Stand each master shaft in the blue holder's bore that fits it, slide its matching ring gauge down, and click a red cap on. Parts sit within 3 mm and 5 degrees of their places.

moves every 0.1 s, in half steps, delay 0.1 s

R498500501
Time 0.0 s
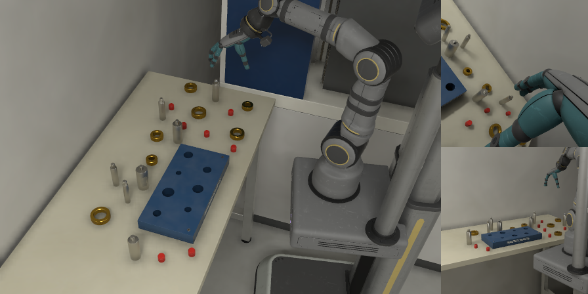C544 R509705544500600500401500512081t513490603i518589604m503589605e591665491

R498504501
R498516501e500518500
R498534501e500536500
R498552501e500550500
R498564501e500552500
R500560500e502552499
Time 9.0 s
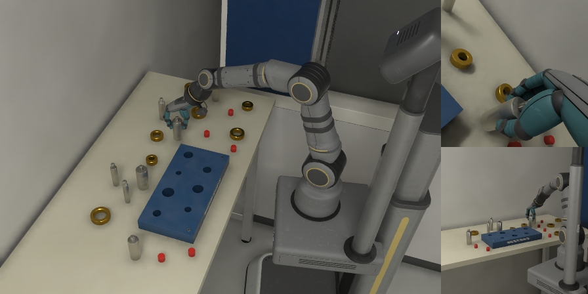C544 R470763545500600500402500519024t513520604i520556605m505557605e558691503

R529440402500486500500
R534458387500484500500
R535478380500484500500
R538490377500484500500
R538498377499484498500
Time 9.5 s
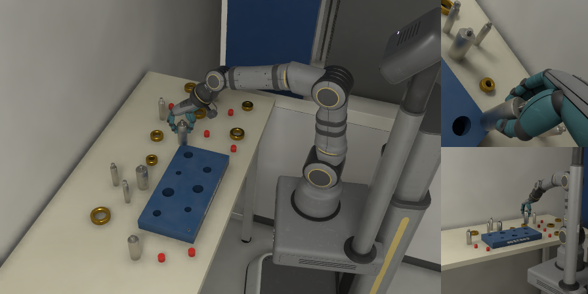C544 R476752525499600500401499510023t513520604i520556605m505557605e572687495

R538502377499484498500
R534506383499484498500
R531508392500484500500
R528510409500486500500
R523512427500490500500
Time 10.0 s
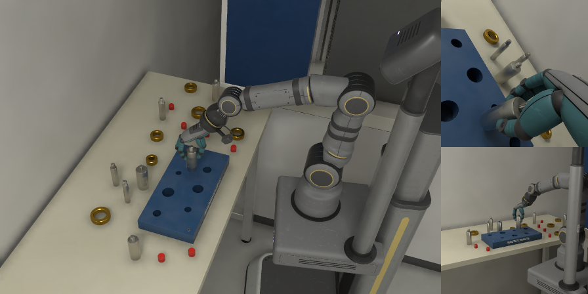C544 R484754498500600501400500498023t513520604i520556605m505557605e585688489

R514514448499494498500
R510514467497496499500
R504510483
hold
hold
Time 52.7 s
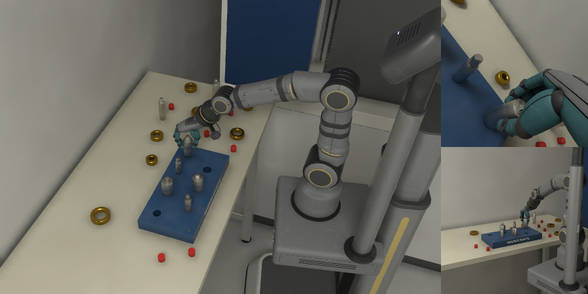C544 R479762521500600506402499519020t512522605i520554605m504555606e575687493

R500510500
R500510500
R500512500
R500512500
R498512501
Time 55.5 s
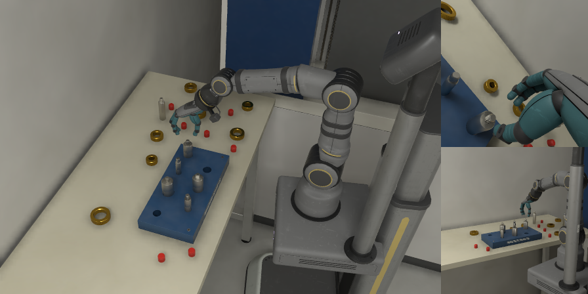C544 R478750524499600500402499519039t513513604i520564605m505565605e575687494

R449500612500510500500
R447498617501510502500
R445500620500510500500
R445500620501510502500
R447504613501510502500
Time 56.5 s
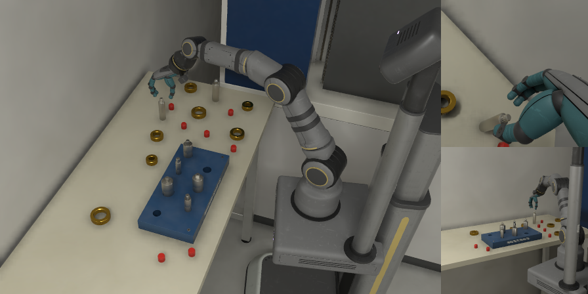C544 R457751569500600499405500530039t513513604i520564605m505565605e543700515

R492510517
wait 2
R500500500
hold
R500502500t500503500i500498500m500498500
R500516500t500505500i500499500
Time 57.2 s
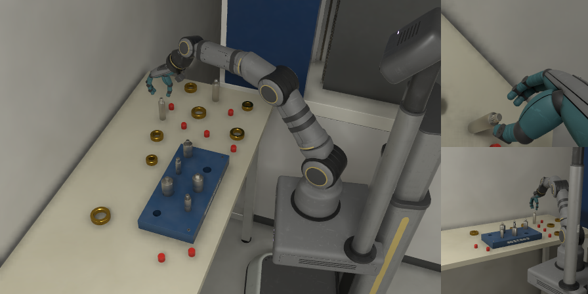C544 R455753573499600500405499531039t513513604i520564605m505565605e541703518

R498534501t500502500i500499500
R499556503t500505500i500498500m500498500
R499568503t500499500i500499500m500499500
R501564502
R500552500
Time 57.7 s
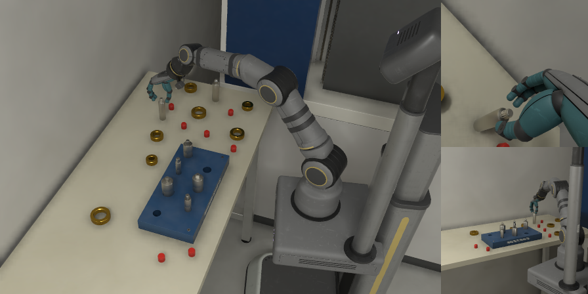C544 R454762574500600500405499531031t513518604i520562605m505562605e540704518

R500530500
R500514500
R500502500
hold
hold
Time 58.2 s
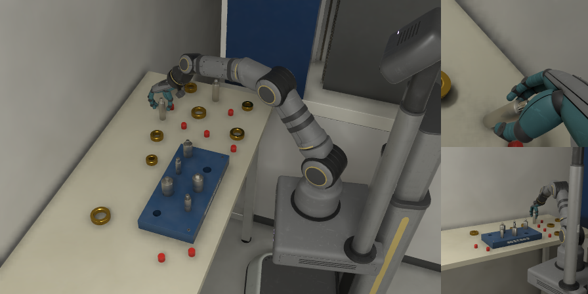C544 R454769574499600500405499531034t513516604i520562605m505562605e539705519

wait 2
Rt500505500i500496500m500495500
hold
Ri500496500m500495500
Rt500504500i500496500m500495500
Rt500504500i500496500m500495500
Rt500504500i500496500m500495500
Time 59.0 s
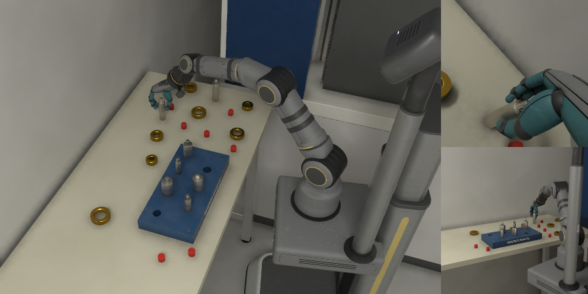C544 R454769573499600500405499531024t513521604i520558605m505556605e539705519

Rt500504500i500496500m500495500
Rt500499500i500496500m500499500
Ri500496500
Ri500496500m500501499
Rt500506499i499500500m500497499
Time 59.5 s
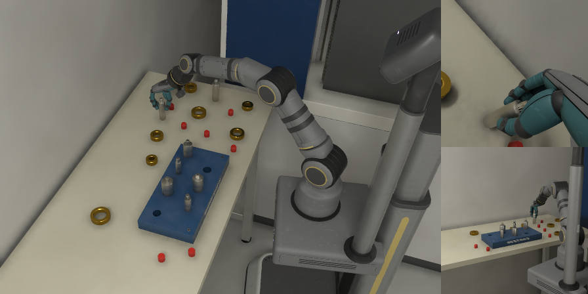C544 R454769573499600500405499531018t513522605i520552605m505553606e540705519

Rt501512497i499498499m500494498
Rt501514496i499497498
Rt501512497i500495498
R500494500m499494498
R500486500t501510498i499495499
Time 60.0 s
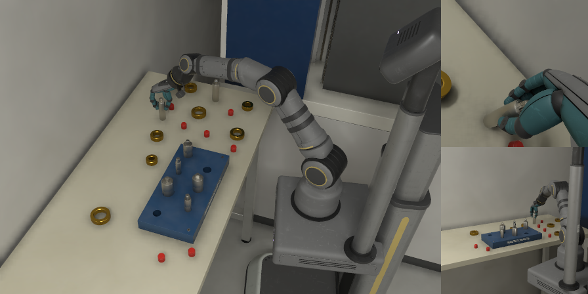C544 R455769573499600500405499531015t513524604i520552605m506552605e539705519

R500474491
R501462473499500498500t501512497m500492497
R501454443499498498500t501513496i499494498
R505448411499494498500t501515495m500492496
R505448387498490501500t500515495
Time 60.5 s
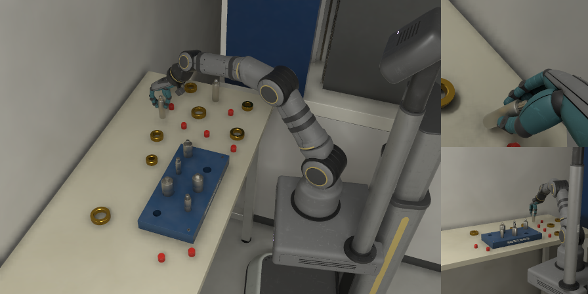C544 R455763569500600500405500531015t513524604i520552605m505552606e541702516

R506450375500488500500
R507454370500486500500i499493498
R508458368499486498500
R508460368497486499500
R506460369497486499500
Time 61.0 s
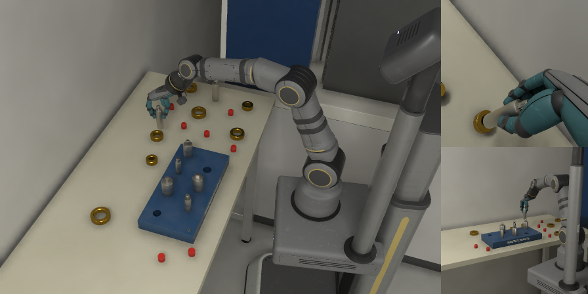C544 R456753543500600500403500523014t513525604i520551605m505552605e551693504

R506462369500486500500
R506462369500486500500
R508464368500486500500
R507464366499486498500
R507468366499486498500
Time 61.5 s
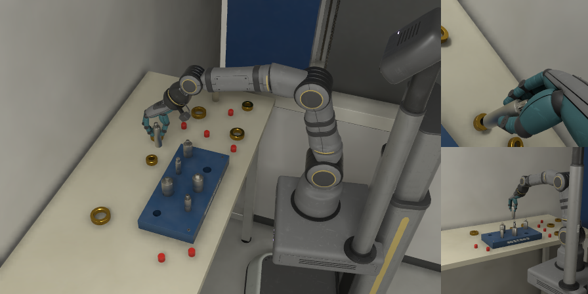C544 R458745514500600500401500512014t513525604i520551605m505552605e560689496

R506474364500486500500
R507484366498486501500
R507496366498486501500
R506516373500486500500
R506538384500488500500
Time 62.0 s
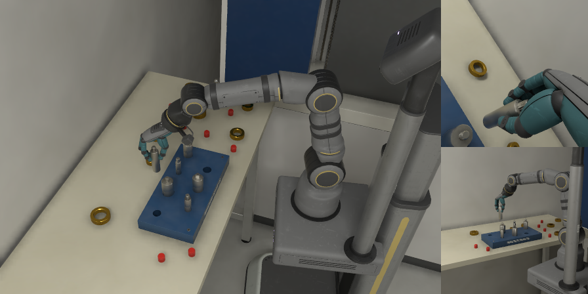C544 R459741484500600500400500502014t513525604i520551605m505552605e564689493

R504556409500488500500
R503566437497490499500
R501562467
R503550486498496501500
R500532496500498500500
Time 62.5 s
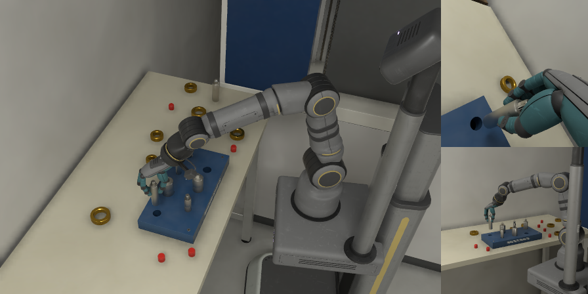C544 R460752465500600500400500494014t513525604i520551605m505552605e560689490

R500514500
hold
Rt500514496m500491496
hold
hold
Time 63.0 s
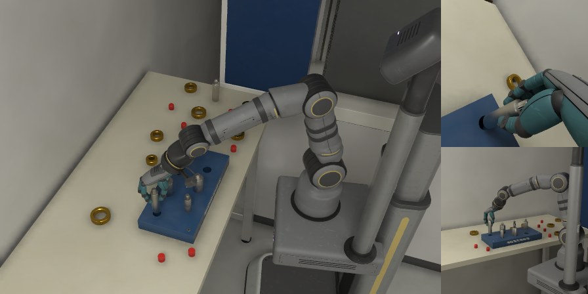C544 R460757464500600500400500493014t513525604i520551605m505552605e559690490

R501500502
R499504503
R498508501
R498510501
R500512500
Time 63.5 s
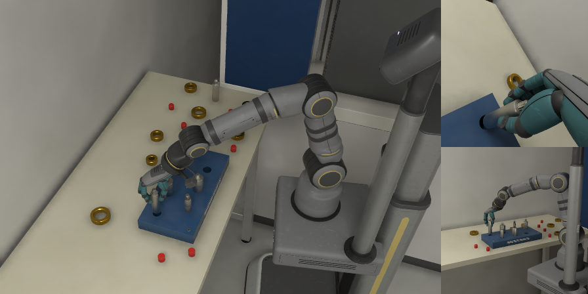C544 R460757464500600500400500493014t513525604i520551605m505552605e559690490

R501512502
R501512502
R501512502
R501512502
R501512502
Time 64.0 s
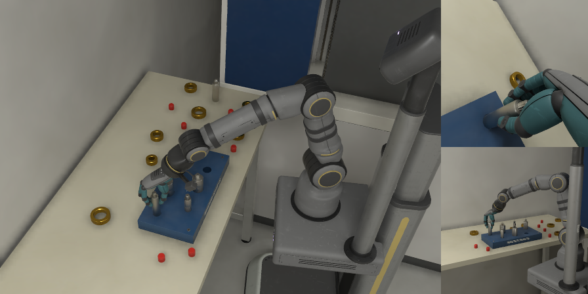C544 R460760464500600500400500493014t513525604i520551605m505552605e558690490

R501510502
R501510502
R501512502
R501512502
R500512500
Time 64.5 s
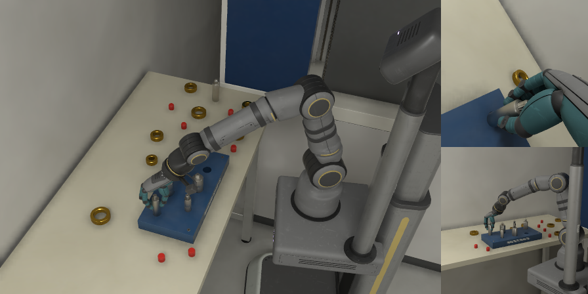C544 R460763464500600500400500493014t513525604i520551605m505552605e557690489

R500512500
R500512500
R501512502
R501510502
hold
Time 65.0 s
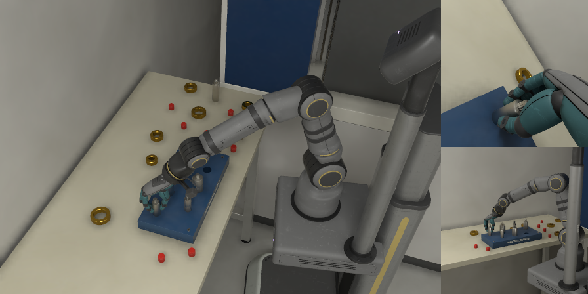C544 R461766464500600500400500493014t513525604i520551605m505552605e556690489

R498498501
hold
hold
R501498502
hold
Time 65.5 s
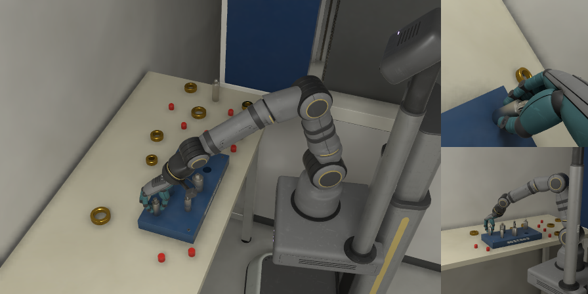C544 R460767464500600500400500493014t513524604i520551605m505552605e556691489

hold
Rt500513496m500492497
Rt500506499i499497499m500496499
R501492502t500499500i500501500m500501500
R501482502t500499500
R499464507t500499500i500502500m500502500
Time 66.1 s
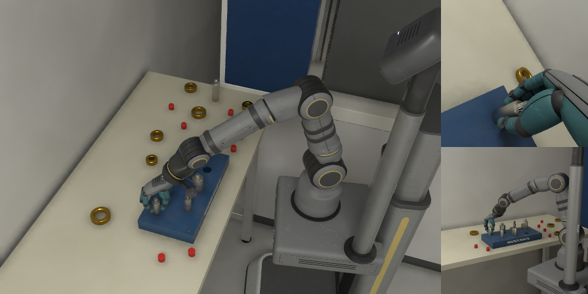C544 R461766464500600500400500493016t513523605i520551605m505552605e557690489

R499448518t500498500i500502500m500502500
R496434545500506500500t500496500i500504500m500504500
R494428577500512500500t500490500i500512500m500509500
R494436605500516500500t500493500i500511500m500509500
R496450620500518500500i500507500
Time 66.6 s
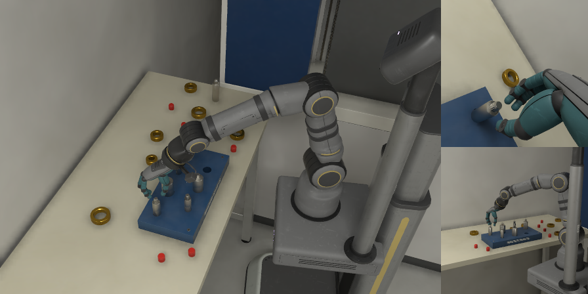C544 R460755471500600500400500496026t513518605i520557605m505558605e560689491

R500468629500518500500t500499500
R503478632500518500500
R506486633500518500500
R510492633500518500500
R514498631500518500500
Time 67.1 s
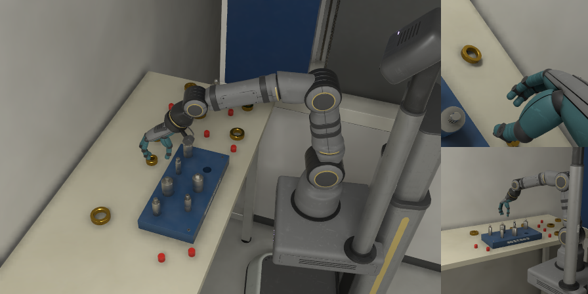C544 R460748498500600500400500509038t512514605i520564605m505564605e564688494

R518500632500518500500
R523502632500518500500
R527504632502518499500
R531504631502518499500
R535504629502518499500
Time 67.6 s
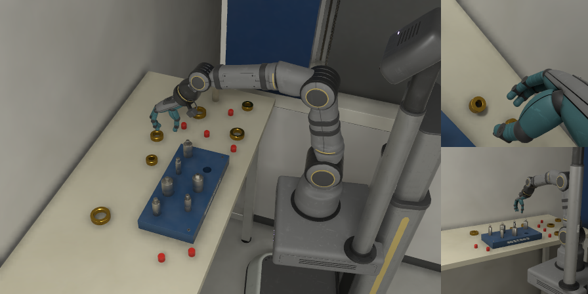C544 R464748527500600499403500523038t512514605i520564605m505564605e563689497

R538504627500518500500
R544504625500518500500
R547506623500518500500
R552504624502518499500
R556506622502518499500
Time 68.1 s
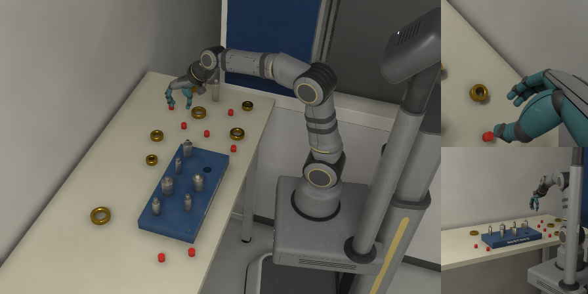C544 R473748554500600499407500536038t512514605i520564605m505564605e561690502

R560506618500518500500
R564506616500518500500
R565508613500518500500
R566508606502518499500
R563510599503516501500
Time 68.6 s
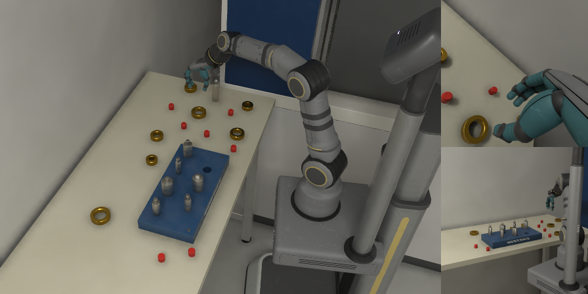C544 R486750581500600499412500548038t512514605i520564605m505564605e558692510

R556512583501514502500
R548514569500510500500
R534514548
R523514532
R512510517
